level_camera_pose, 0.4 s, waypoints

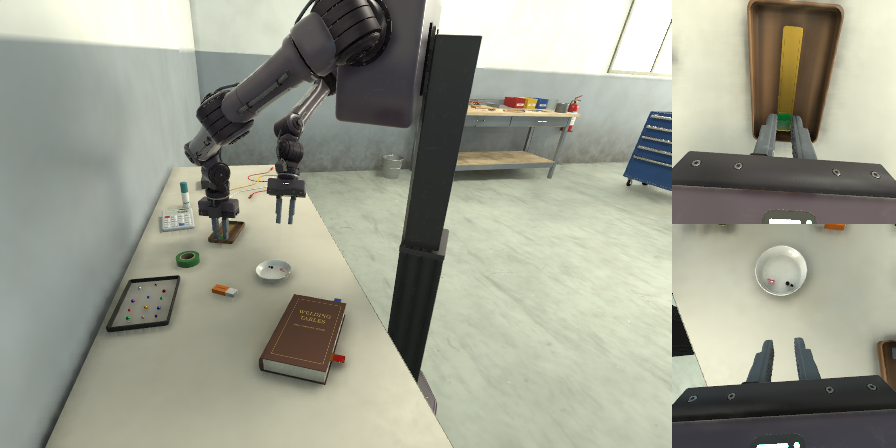R -131 442 938, -3 88 -47, -100 0 6, 25. L -336 524 973, 0 100 -3, 100 0 -7, 17. Base. Camera 541, 2 43 90, 100 -5 0
R467610484497588453400500506025 L416631493500600497600500493017 B500500500

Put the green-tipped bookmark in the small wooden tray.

R467610485497588453400500506025 L416631493500600497600500493036
